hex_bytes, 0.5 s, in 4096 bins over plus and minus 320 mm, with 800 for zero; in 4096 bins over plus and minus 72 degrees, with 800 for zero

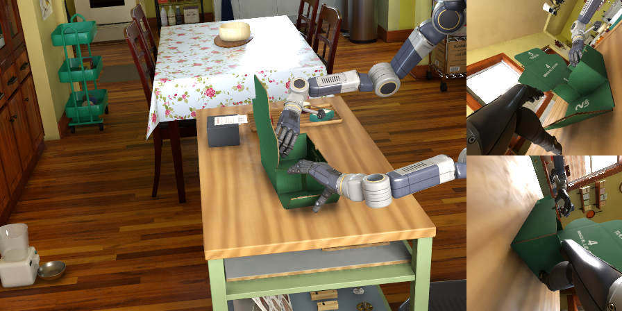R 93 837 1893, -51 82 -24, 12 -21 -97, 7, tips 13 42 122, 24 61 124, 4 66 123, -13 68 122, -27 69 110. L 141 794 1535, -61 69 40, 36 68 -64, 96, tips 16 12 123, 21 -106 124, 4 -107 125, -12 -107 122, -28 -104 102. Base. Camera 866, -3 40 91, 100 7 0

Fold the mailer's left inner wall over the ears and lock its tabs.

800800800800800800FFF8008037FA7F98017FE8008008008008008007F97FA7F980B7FD7F9800800800011800800800800800800800800800800800800800800800800800800
